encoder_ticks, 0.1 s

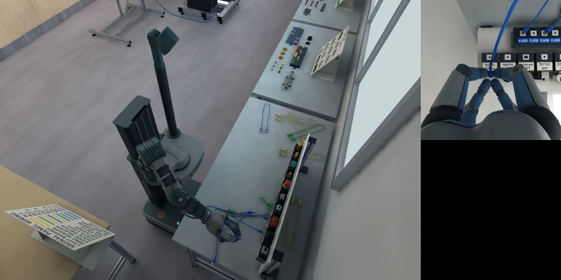R joints 101 -73 15 125 -25 -18 -66, 546 -279 223, 88 0 -47, 34 70 63, 12, tips 0 -20 157, 19 0 157, 0 12 154, -12 0 154. Torso joints 580. Base. Camera 589 -611 1385, -27 53 -81, 90 44 -1
3198,1213,2214,3475,1761,1848,1293,12,0,-20,157,19,0,157,0,12,154,-12,0,154,580,0,0,2048

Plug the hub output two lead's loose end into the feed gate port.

3115,1243,2271,3426,1849,1884,1354,0,0,-14,155,10,0,153,0,11,153,-11,0,153,580,0,0,2048
